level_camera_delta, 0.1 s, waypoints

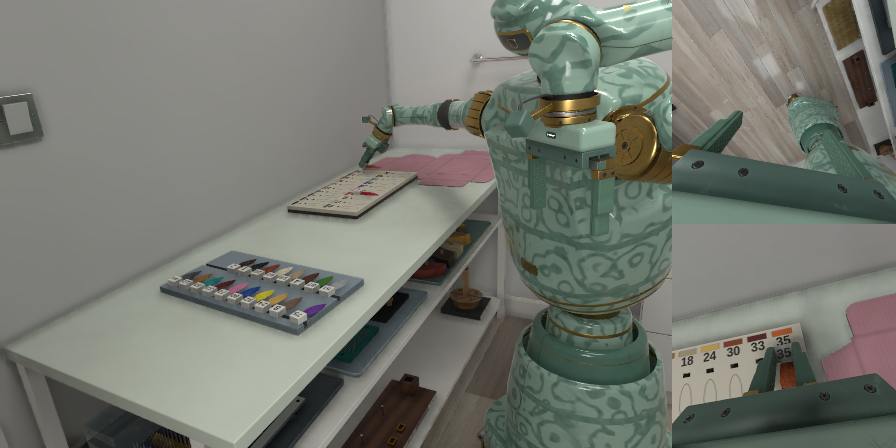R 63 428 1870, -51 81 30, 51 0 86, 22. L 283 240 646, 4 100 1, -26 0 97, 110. Base. Camera 490, -3 33 94, 100 10 0

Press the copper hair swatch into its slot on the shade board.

R500499499500500500478 L500501500 B500500500
